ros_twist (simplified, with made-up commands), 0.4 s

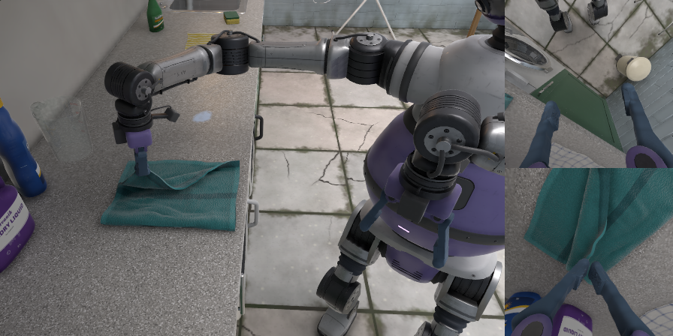R 518 -552 1017, 5 -6 -100, 51 86 -3, 2. L 445 -6 1105, 0 0 -100, 0 100 0, 100. Camera 883 36 1569, -61 -46 -65, -60 80 0

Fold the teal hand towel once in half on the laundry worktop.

right_twist: {linear: {x: -0.106, y: -0.194, z: 0.012}, angular: {x: -0.11, y: -0.08, z: 0.20}}
right_gripper: {position: 0.000}
left_twist: {linear: {x: 0.000, y: 0.000, z: 0.000}, angular: {x: 0.00, y: 0.00, z: 0.00}}
left_gripper: {position: 0.100}
